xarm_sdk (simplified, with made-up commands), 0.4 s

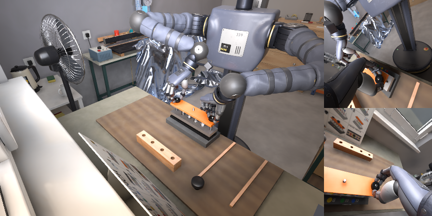R 440 -102 134, 0 1 -100, 85 -52 -1, 21, tips 15 29 124, 23 67 125, 5 64 124, -10 43 56, -22 42 51. L 478 86 133, 0 0 -100, 69 73 0, 22, tips 15 -28 124, 24 -65 125, 6 -66 126, -10 -43 56, -22 -42 51. Base. Camera 1083 280 596, -67 -48 -57, -58 81 -1
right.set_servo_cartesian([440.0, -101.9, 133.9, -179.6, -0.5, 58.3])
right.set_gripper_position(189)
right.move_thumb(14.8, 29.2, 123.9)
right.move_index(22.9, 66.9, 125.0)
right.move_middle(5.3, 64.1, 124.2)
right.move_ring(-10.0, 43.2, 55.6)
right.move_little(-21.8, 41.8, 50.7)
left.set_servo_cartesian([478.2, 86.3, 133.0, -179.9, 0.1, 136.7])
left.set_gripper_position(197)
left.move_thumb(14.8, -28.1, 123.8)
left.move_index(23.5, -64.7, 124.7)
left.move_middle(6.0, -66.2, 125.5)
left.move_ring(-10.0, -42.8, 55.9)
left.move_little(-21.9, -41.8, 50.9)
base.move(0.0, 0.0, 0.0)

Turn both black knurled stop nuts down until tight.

right.set_servo_cartesian([441.2, -99.7, 134.8, -180.0, -0.1, 28.8])
right.set_gripper_position(52)
right.move_thumb(19.7, 47.4, 118.5)
right.move_index(21.3, 55.6, 121.9)
right.move_middle(5.6, 58.1, 121.9)
right.move_ring(-10.2, 43.5, 55.4)
right.move_little(-21.4, 41.8, 50.7)
left.set_servo_cartesian([479.6, 84.7, 134.0, -180.0, 0.0, 106.8])
left.set_gripper_position(63)
left.move_thumb(14.9, -49.1, 116.8)
left.move_index(22.5, -57.2, 122.2)
left.move_middle(6.0, -54.1, 121.0)
left.move_ring(-9.9, -42.4, 56.0)
left.move_little(-21.3, -41.1, 51.5)
base.move(0.2, 0.0, 0.0)
